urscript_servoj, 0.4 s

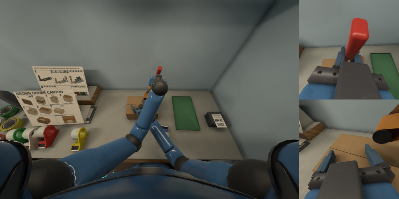R joints -33 6 90 -8 -25 9, 593 101 121, 82 46 -33, 49 -87 0, 94. L joints -37 29 112 -32 -89 8, 621 -41 370, 86 3 -51, -11 -97 -22, 26. Torso joints 755. Base. Head 0 52. Camera 103 -1 814, 62 0 -79, 0 -100 0
servoj([-0.5755, 0.1043, 1.5624, -0.1433, -0.4434, 0.1520]) # right
rq_move(0) # right
servoj([-0.6413, 0.5111, 1.9505, -0.5623, -1.5495, 0.1371]) # left
rq_move(183) # left
set_torso([0.755])
set_base([0.000, 0.000, 0.0000])
set_head([0.0005, 0.9092])

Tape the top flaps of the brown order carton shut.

servoj([-0.5754, 0.1070, 1.5443, -0.1392, -0.4601, 0.1465]) # right
servoj([-0.8082, 0.6600, 1.5352, -0.8102, -1.4831, 0.4149]) # left
rq_move(255) # left
set_base([0.000, 0.000, -0.0002])
